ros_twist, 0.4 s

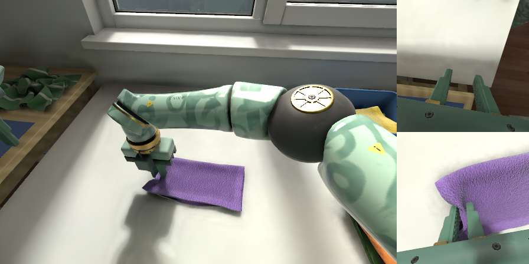R 494 141 17, 0 -9 -100, -8 -99 9, 13. L 390 355 216, -1 0 -100, -100 7 1, 36. Base. Head 6 46. Camera 227 8 462, 69 7 -72, 10 -99 0

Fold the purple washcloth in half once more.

right_twist: {linear: {x: -0.001, y: -0.013, z: 0.002}, angular: {x: -0.01, y: 0.02, z: 0.00}}
right_gripper: {position: 0.005}
left_twist: {linear: {x: 0.000, y: 0.000, z: 0.000}, angular: {x: 0.00, y: 0.00, z: 0.00}}
left_gripper: {position: 0.036}
cmd_vel: {linear: {x: 0.000, y: 0.000}, angular: {z: 0.000}}
head: {pan: 0.00, tilt: 0.00}
